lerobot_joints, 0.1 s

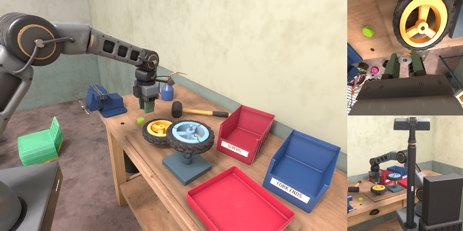R joints -33 33 79 0 68 14, 503 288 156, 0 0 -100, 32 -95 0, 30. Torso joints 513. Camera 390 -392 519, 27 82 -50, 96 -29 5
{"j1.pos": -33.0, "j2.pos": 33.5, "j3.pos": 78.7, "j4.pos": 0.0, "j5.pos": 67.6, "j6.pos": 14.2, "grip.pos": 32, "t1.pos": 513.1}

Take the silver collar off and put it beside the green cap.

{"j1.pos": -38.1, "j2.pos": 36.4, "j3.pos": 78.4, "j4.pos": 0.2, "j5.pos": 65.0, "j6.pos": 19.1, "grip.pos": 0, "t1.pos": 513.1}
